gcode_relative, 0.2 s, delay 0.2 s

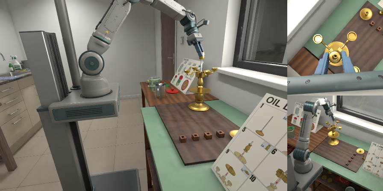R 670 76 350, 30 -31 -90, -71 -70 0, 28. Base. Camera 224 -772 422, 10 94 -32, 99 -13 -6

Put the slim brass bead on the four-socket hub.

G91 G1 X0.1 Y-0.6 Z-3.2 A0.0 B0.0 C0.0 S0.0
